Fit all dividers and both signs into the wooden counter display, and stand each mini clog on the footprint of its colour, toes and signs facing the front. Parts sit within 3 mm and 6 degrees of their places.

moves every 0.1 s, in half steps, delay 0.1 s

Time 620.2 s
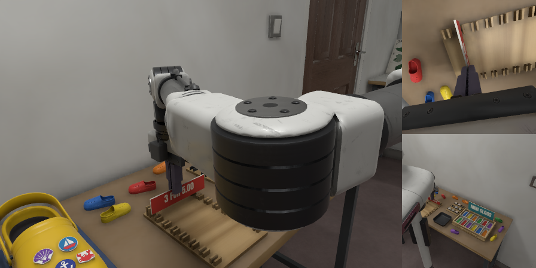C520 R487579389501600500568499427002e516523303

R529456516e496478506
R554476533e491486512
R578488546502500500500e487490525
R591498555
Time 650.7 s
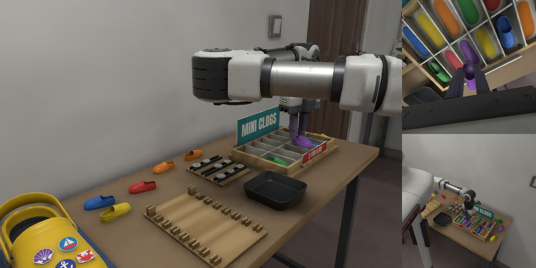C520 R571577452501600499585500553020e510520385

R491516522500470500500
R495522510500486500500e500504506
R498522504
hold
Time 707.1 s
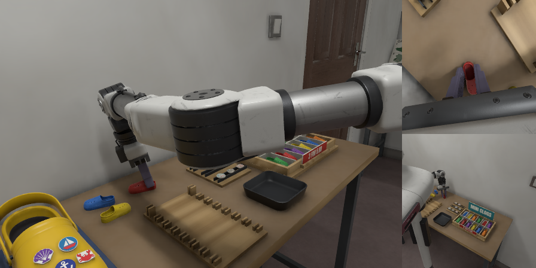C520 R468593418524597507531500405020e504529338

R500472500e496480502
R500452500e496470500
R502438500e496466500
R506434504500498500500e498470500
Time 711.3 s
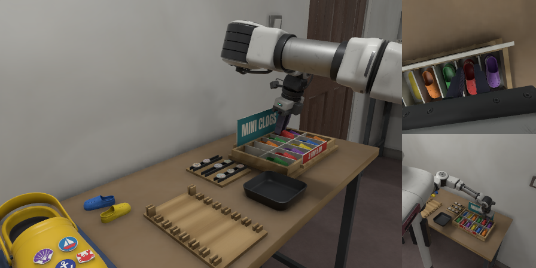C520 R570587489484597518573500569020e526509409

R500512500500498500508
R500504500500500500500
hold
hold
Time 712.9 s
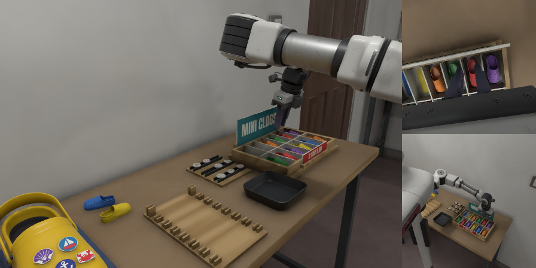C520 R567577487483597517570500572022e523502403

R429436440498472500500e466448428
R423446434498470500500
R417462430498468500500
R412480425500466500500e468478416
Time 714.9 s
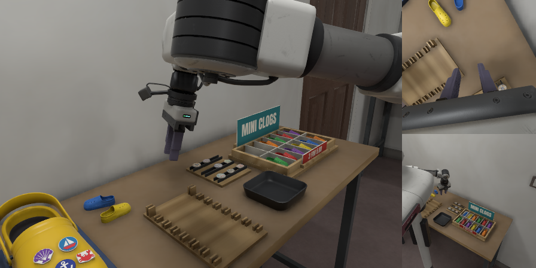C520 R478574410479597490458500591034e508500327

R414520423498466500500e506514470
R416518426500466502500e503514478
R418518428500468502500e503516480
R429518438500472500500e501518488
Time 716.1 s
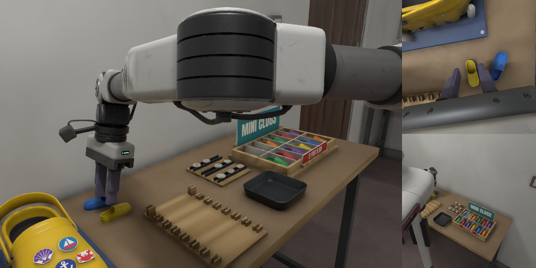C520 R449584385484597482427500568034e508508321

R500522502
R500534502
R500534502
R500530502
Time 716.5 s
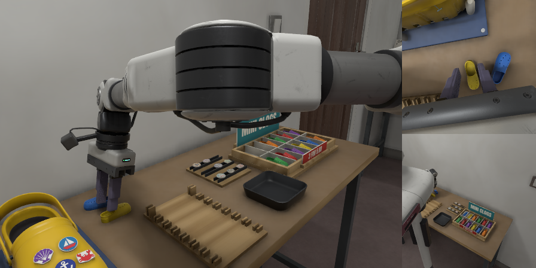C520 R449590386484597482426500568034e507511322

R500524500500502500465
hold
R500504500
hold
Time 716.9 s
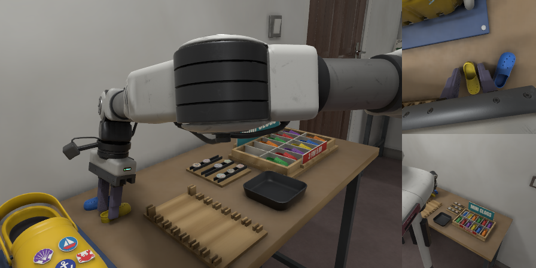C520 R449593386484597482427500568028e507513322

hold
hold
R500498500
R500488500e500490502
R500474500e500480504
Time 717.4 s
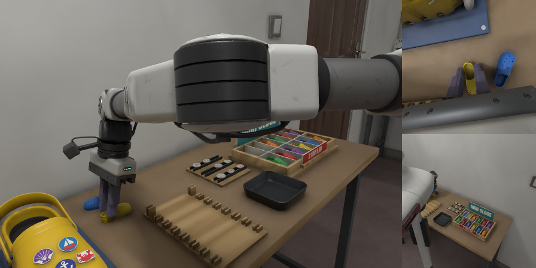C520 R449592386484597482427500568020e507512322

R500454500e502474500
R502440500e504466498
R504438502
R512444509500504500500
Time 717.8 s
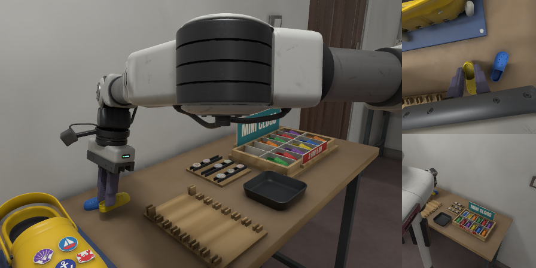C520 R450582386483597482427500569020e508506322

R533458528500516500500
R558468549500530500500
R573476564498538500500e501478510
R581480570498540498500e501476514
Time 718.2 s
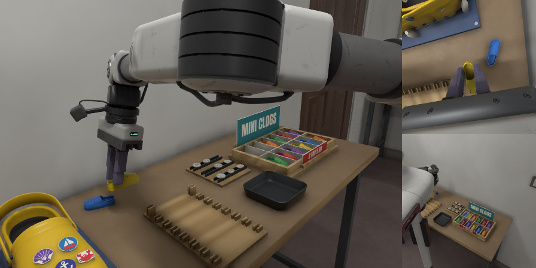C520 R458574393480597485438500579020e509501322

R584484572500542498500e499482518
R584482572500542500500e497486520
R584482572500542500500e495488528
R584482572500542498500e494488532
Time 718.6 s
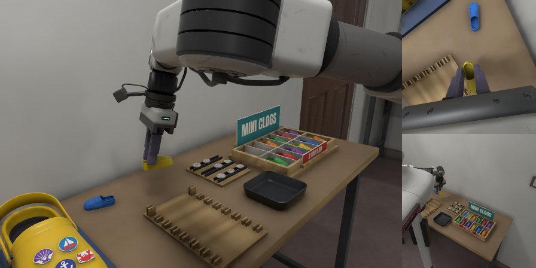C520 R476570408477597491465501594020e509498326

R584482572500542498500e494490538
R584482572500542498500e494490542
R584482574502542500500e494492548
R584482572502542500500e495490552
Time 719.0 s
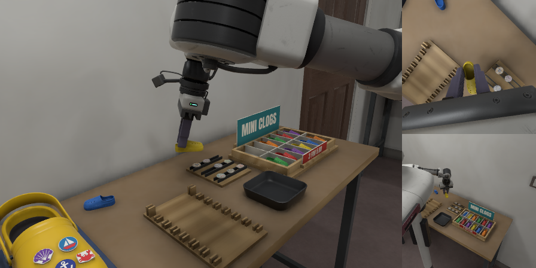C520 R494566423476597498495501600020e507495335

R584482572500542500500
R586482573500542498500
R586482573500542498500e497500564
R586482573500542500500e501494568
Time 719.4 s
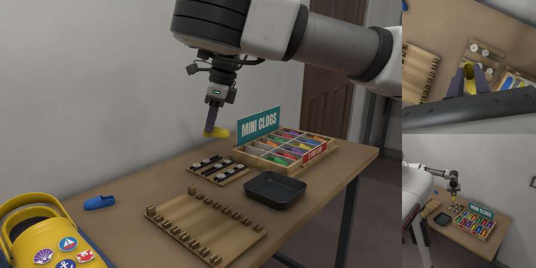C520 R512562438477597506525500597020e506495348

R586484573500542500500e504494572
R584492572500542500500e506500574
R581516568500540498500e504514570
R575544562500536498500e504528570
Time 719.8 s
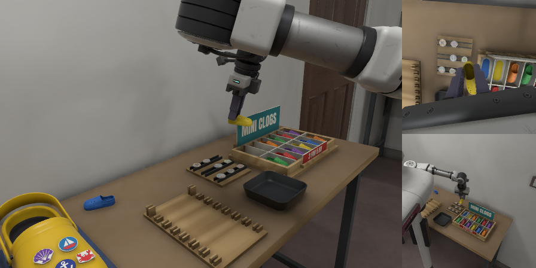C520 R530560453479597512553501585020e508495364

R563566551502530500500e505536564
R552572543502526500500
R539566530500518500500
R525556519500512500500
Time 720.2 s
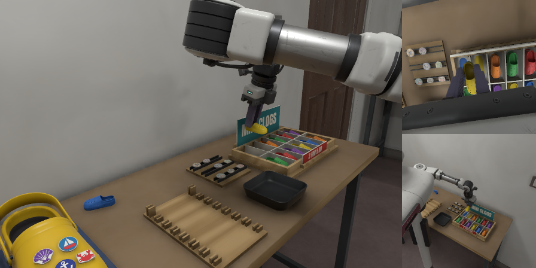C520 R542573463483597517570500571020e508503376

R511542511
R502528504
R500514500
hold
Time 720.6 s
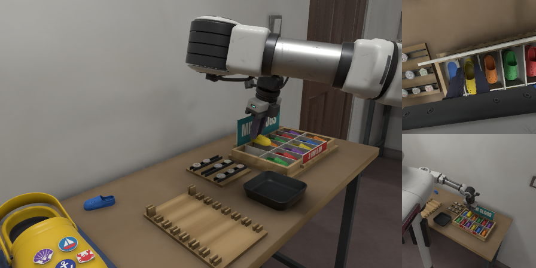C520 R544581465483597517572500569020e508507378

hold
hold
R500510500e500498500
R502522498500502500500
R502528500
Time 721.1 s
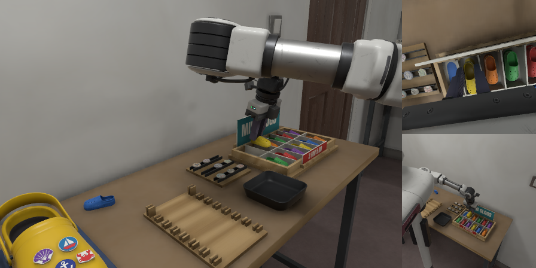C520 R545583465483597517572500569020e508507379

R500526500
R500522500
R500518500500500500515
R500512500500500500507
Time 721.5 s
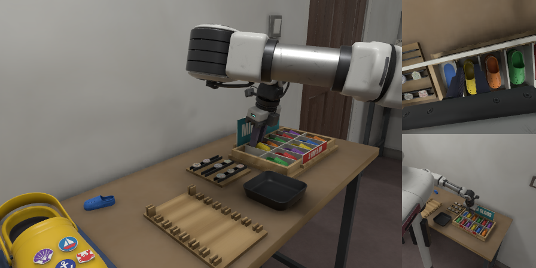C520 R545588465484597518573500568020e508510379

hold
R500502500
hold
hold
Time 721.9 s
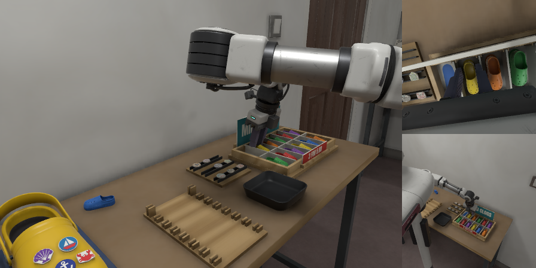C520 R545589465484597518573500568025e508511379

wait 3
R500502500500500500497
R500496500
R500484500
R498462498e500474492
R496436498500502500500e499462484
R488424491500508500512e497456472
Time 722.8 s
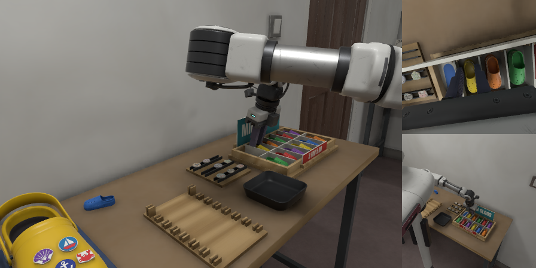C520 R545584465484597518573500568022e508506378

R475416483500516500500
R459418476500522500500
R451430469500528500500
R444456465500532500500
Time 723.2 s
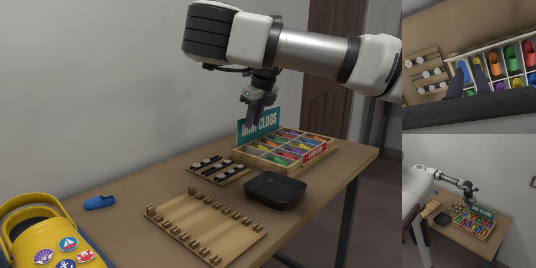C520 R538567461486597520581500558029e507500366

R434484459498538500500e488506421
R422506452498544500500e488520415
R413516445500550502500e491532409
R409520443500552500500e495536412
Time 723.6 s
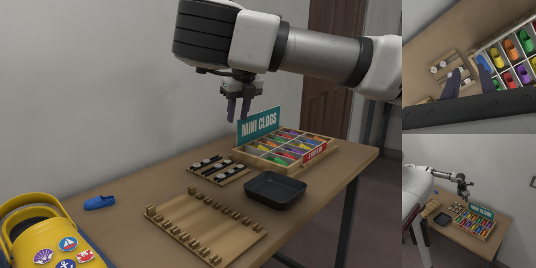C520 R524564452493597523595500532034e504503348

R409520441500554500500e500536422
R409520441500554502500
R407520441500554502500
R409518441500554500500
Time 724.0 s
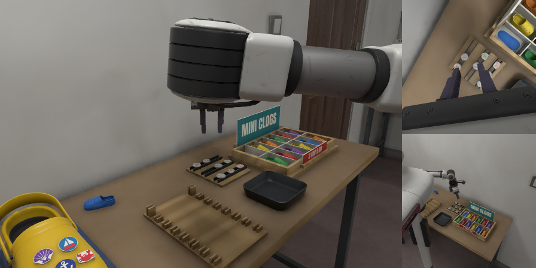C520 R505568440502597525600500494034e505512333

R409518439500554500500e506528462
R409518439500554502500
R407518439498554502500
R409520441498554500500
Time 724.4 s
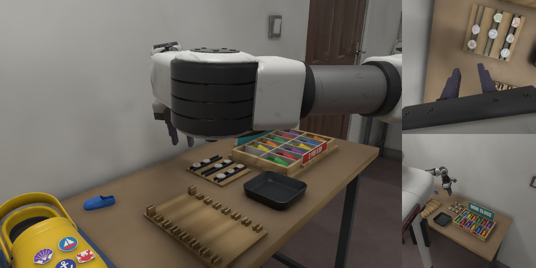C520 R485572428511597523590500456034e506518327

R409520439500554500500e498516506
R409518439500554502500e497506512
R409518439500554502500e495504524
R411520441500552500500
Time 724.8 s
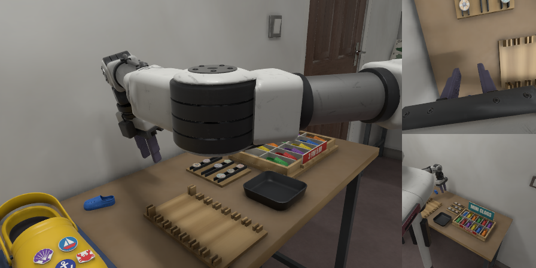C520 R466576415519597517567500425034e505521330

R411520443500550500500
R422518450498546502500
R440520461498536502500
R461522476498524502500
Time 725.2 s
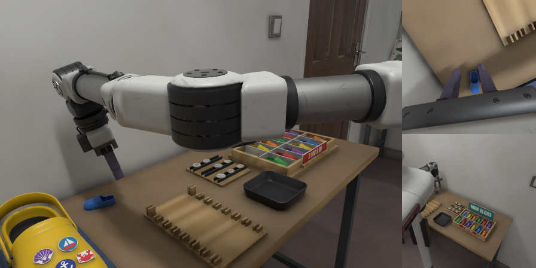C520 R449580404524597509538500407034e503523340

R481522489
R494516498500504502500
R500508500
hold
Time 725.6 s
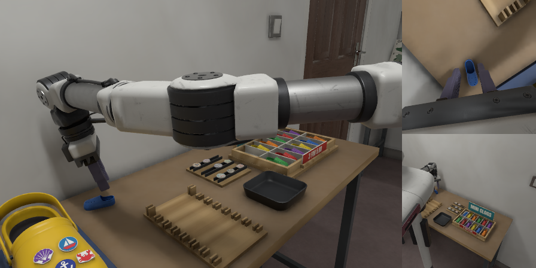C520 R445584401525597508530500405034e503525342

hold
hold
R500510502
R500522502
R500532504e502510504
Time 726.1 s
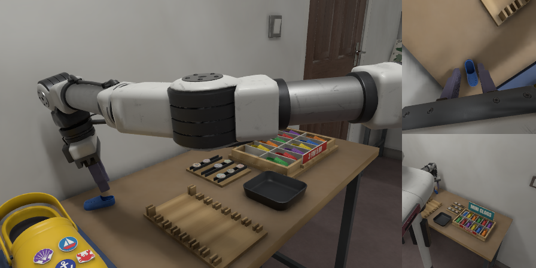C520 R445585401524597507530500405034e503526342

R500536502500498502500e498510502
R500532502
R500524500500500500466
R500510500
